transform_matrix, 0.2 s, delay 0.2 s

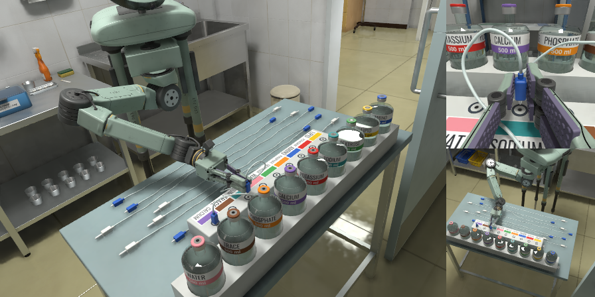R 781 117 100, 87 49 -9, 50 -87 0, 14. Base. Camera 1464 -99 666, -82 21 -53, 31 94 -12
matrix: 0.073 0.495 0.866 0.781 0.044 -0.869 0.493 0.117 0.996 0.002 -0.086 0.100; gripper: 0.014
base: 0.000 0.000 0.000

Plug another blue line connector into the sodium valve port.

matrix: 0.070 0.497 0.865 0.781 0.045 -0.868 0.495 0.117 0.997 0.004 -0.083 0.089; gripper: 0.000
